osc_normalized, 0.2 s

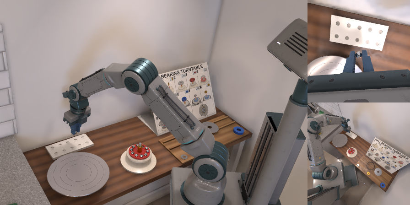R 594 -301 126, 13 -11 -99, -60 -80 1, 15. Base. Camera 326 865 1060, -4 -84 -54, -99 -2 10

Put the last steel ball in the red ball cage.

[-0.298, -0.007, 0.042, 0.023, 0.042, 0.103, 0.77, 0.000, 0.000, 0.000]
